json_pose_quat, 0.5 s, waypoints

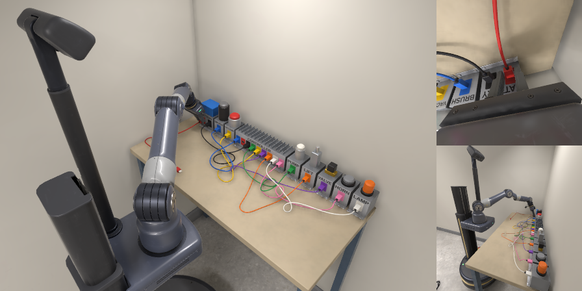R 619 488 54, 43 2 -90, -5 100 -1, 24. Base. Camera -223 -645 939, 52 61 -60, 75 -66 -3
{"arm": {"position": [0.619, 0.488, 0.054], "rotation": [0.220, -0.027, 0.975, 0.002], "gripper": 0.024}, "base": [0.000, 0.000, 0.000]}

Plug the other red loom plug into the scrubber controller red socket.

{"arm": {"position": [0.609, 0.485, 0.069], "rotation": [0.219, -0.018, 0.976, 0.004], "gripper": 0.023}}
